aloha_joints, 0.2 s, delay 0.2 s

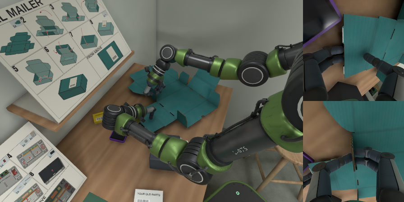R joints -24 42 48 36 -71 102, 675 105 53, 14 0 -99, 5 -100 0, 0, tips 0 -8 128, 12 8 130, -12 8 130. L joints 19 17 73 65 -103 80, 565 224 16, 8 -44 -90, 2 -90 44, 43, tips 0 31 130, 12 -29 131, -12 -29 131. Torso joints 578. Camera 62 541 740, 59 -41 -70, -58 -82 -1
[0.340, 0.300, 1.277, 1.142, -1.804, 1.396, 0.34, 0.000, 0.031, 0.130, 0.012, -0.029, 0.131, -0.012, -0.029, 0.131, -0.422, 0.725, 0.845, 0.634, -1.231, 1.775, 0.00, 0.000, -0.008, 0.128, 0.012, 0.008, 0.130, -0.012, 0.008, 0.130, 0.578]

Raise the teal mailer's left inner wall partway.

[0.273, 0.274, 1.317, 1.150, -1.749, 1.438, 0.33, 0.000, 0.030, 0.130, 0.012, -0.029, 0.130, -0.012, -0.029, 0.130, -0.421, 0.727, 0.827, 0.638, -1.219, 1.766, 0.00, 0.000, -0.001, 0.124, 0.012, 0.002, 0.127, -0.012, 0.003, 0.127, 0.578]
